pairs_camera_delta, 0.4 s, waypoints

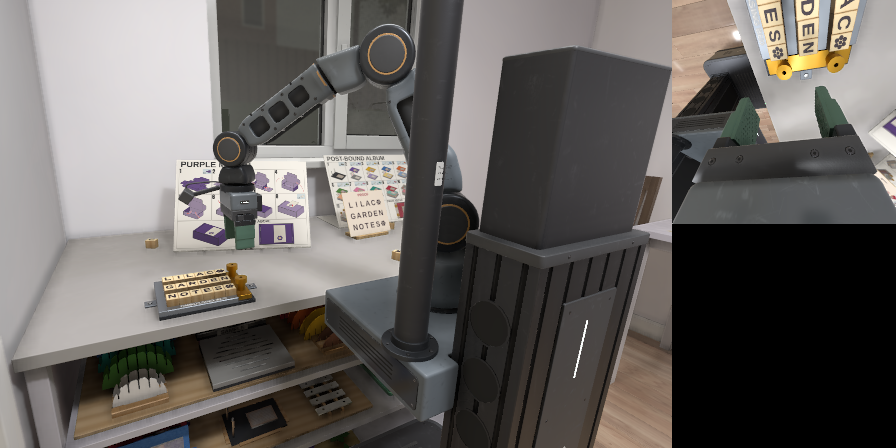R -208 29 794, -3 97 26, -50 -24 83, 70. Base. Camera 1119, 3 -97 -26

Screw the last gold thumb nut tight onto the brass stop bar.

position x=+0 y=-18 z=-5 rotation rx=-0.4 ry=+0.0 rz=-0.2 grip=-1 | base forward=+0 left=+0 turn_left=+0.0
